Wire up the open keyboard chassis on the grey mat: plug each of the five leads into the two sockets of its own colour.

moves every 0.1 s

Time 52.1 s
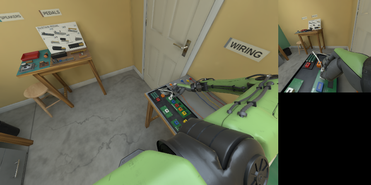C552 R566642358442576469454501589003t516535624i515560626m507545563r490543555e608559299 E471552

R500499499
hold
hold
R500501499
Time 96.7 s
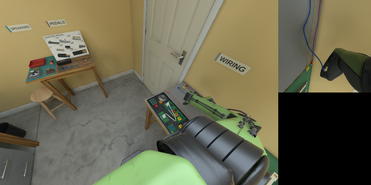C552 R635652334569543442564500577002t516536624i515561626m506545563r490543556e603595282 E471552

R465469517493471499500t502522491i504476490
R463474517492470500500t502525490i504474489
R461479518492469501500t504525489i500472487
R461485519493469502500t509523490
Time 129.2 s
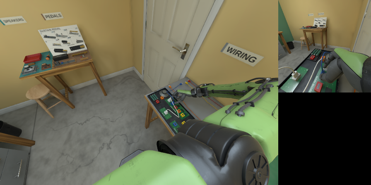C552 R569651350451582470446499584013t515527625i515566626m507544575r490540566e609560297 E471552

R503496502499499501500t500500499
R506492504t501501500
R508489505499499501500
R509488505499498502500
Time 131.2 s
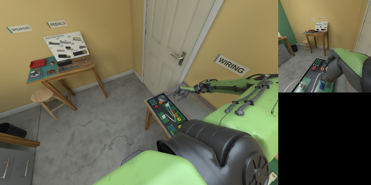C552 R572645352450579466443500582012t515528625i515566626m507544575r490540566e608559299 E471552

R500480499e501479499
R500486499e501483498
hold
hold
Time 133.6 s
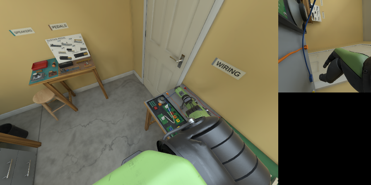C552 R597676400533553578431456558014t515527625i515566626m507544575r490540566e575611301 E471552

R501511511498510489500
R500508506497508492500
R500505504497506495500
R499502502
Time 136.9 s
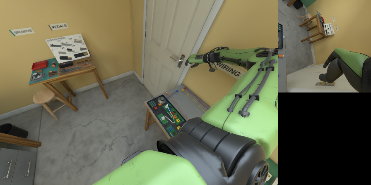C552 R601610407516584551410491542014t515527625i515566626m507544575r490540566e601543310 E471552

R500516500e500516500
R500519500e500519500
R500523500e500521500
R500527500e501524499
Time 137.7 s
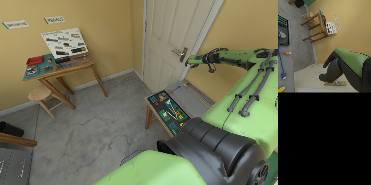C552 R600612406516584551410492543014t515527625i515566626m507544575r490540566e601543309 E471552

R500522501e500522500
R500522501e500522500
R500522501e500522500
R500524501e500523500
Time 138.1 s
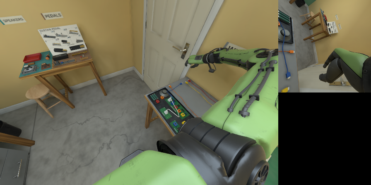C552 R601611406516584551410492543014t515527625i515566626m507544575r490540566e601543309 E471552

R500524501e500523500
R500524501e500523500
R500523501e500522500
R500523501e500522500
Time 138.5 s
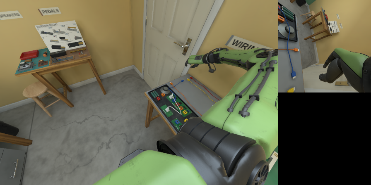C552 R601611406517584551410492543014t515527625i515566626m507544575r490540566e601543309 E471552

R500523501e500522500
R500523501e500522500
R500523501e500522500
R500523501e500522500
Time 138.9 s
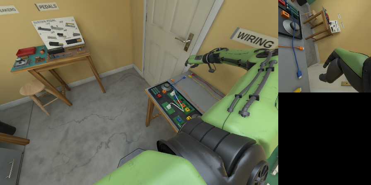C552 R601611407516584551410492543014t515527625i515566626m507544575r490540566e601543309 E471552

R500523501e500522500
R500524501e500523500
R500523500e500523500
R500522500e500522500
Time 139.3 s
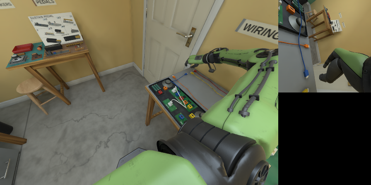C552 R601611406516584551410492543014t515527625i515566626m507544575r490540566e601543309 E471552

R500518501e499520501
R500513501e499516501
R500508500e499509501
hold
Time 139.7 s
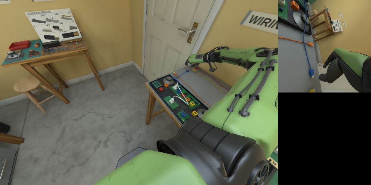C552 R601610407516584551410491542014t515527625i515566626m507544575r490540566e601543310 E471552

hold
hold
hold
R499505500500501499500
R499508500501502498500
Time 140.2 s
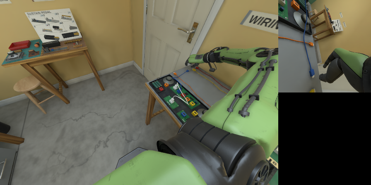C552 R601611407517584551410492543014t515527625i515566626m507544575r490540566e601543310 E471552

hold
R500502500
hold
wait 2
R500495500e500496500
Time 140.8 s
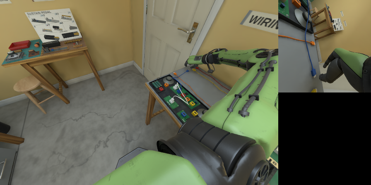C552 R601612407518584552410493544014t515527625i515566626m507544575r490540566e601543309 E471552

R500487500e500488500
R499482500e500483500
R499485499e501485499
R499493499
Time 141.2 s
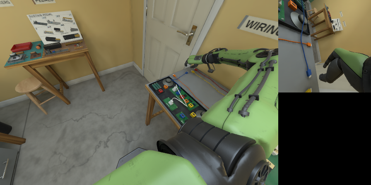C552 R601612407518584552410493544014t515527625i515566626m507544575r490540566e601543310 E471552

hold
hold
R500499500
hold
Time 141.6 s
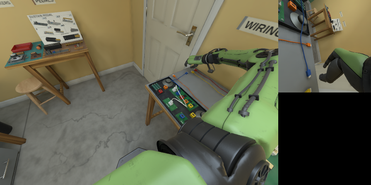C552 R600612407518584551410492544014t515527625i515566626m507544575r490540566e601543309 E471552

R500499500
R499499506504504500500
R497499512508508499500
R495501514511512498500
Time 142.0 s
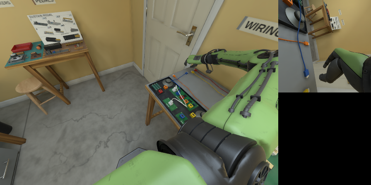C552 R600612409522581555413490548014t515527625i515566626m507544575r490540566e602544308 E471552

R494501513512514496500
R495501510511514495500
R495501506510514494500
R496502502508514493500
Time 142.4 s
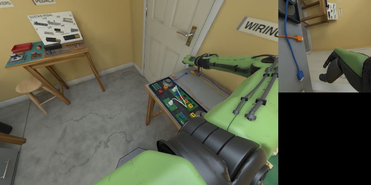C552 R599612414539569561424487563014t515527625i515566626m507544575r490540566e604547306 E471552

R496501497507515492500
R496501492506515491500
R497503487505514492500
R498509482502512493500
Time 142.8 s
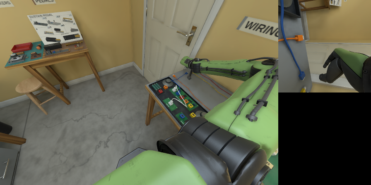C552 R598612411559558556437489577014t515527625i515566626m507544575r490540566e605549305 E471552

R499514480500510495500
R500515482499507497500
R500514486498504499500
R500509492
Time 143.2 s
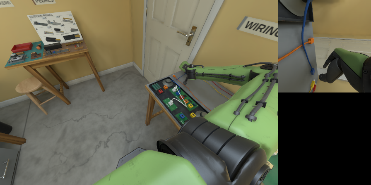C552 R598618403567556548446493584014t515527625i515566626m507544575r490540566e606551304 E471552

hold
hold
R500500500
hold
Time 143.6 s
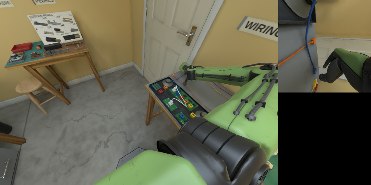C552 R598619403567556548446493584014t515527625i515566626m507544575r490540566e606552304 E471552

R502504501498499502500
R503508503496497504500
R504511504495496505500
R505513503493496505500
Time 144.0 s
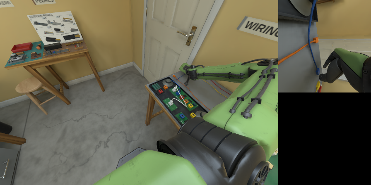C552 R599623404562563547443495582014t515527625i515566626m507544575r490540566e604549306 E471552

R505512502493496505500
R502509502494498504500
R501507501495499502500
R500505501496500500500
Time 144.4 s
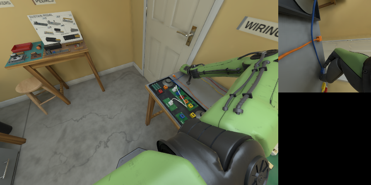C552 R600627404558569544440499580014t514527625i515566626m507544575r490540566e600544311 E471552

R499503500
hold
Ri500501500
Rt501505500i500496500
Rt501507500i501495500
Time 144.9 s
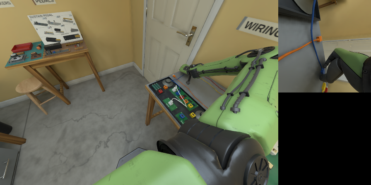C552 R600627405558569543441500580013t514527625i515566626m507544575r490540566e599543313 E471552

Ri501494500
Rt501507500i501493500
Rt501506499i501492499
Rt500506499i501490499
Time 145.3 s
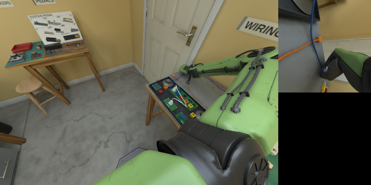C552 R600627405558569543440500580005t515534625i515563627m507544575r490540566e599543312 E471552

Ri501491498
Rt501513496i503482494m500500498r500501498
Rt503522491i505473489m500500497r500500497
Rt504525489i506470486m500500497r500500497
